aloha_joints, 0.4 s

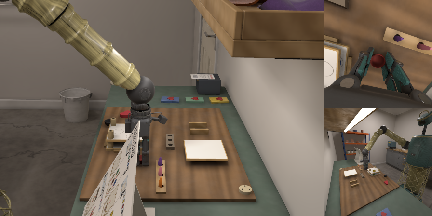R joints 122 21 16 85 -36 -44 19, 849 -308 34, 0 0 -100, -1 -100 0, 34. Torso joints 655. Base. Camera 867 -1416 660, 4 92 -38, 100 -4 2
[2.125, 0.367, 0.274, 1.479, -0.634, -0.764, 0.333, 0.30, 0.655, 0.000, 0.000, 0.000]

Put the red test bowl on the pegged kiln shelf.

[2.162, 0.372, 0.282, 1.501, -0.640, -0.785, 0.329, 0.28, 0.655, 0.000, 0.000, 0.000]
